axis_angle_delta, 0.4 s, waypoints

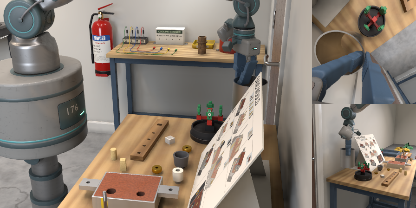R 678 190 169, 0 1 -100, -70 71 1, 3. Camera 912 -981 582, -38 84 -38, 91 40 -3

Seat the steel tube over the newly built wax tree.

position: -2.9 -0.8 6.7; rotation: -0.72 -0.66 0.20 0.6; gripper: 0.0
